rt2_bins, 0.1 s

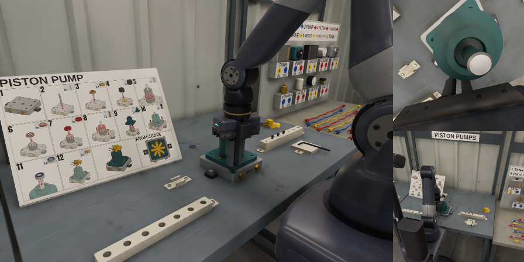R 359 52 55, 0 0 -100, -31 -95 0, 14. Base. Camera -19 519 352, 70 -62 -34, -66 -75 1

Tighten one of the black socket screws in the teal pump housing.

0 128 129 128 128 128 104 255 128 128 128
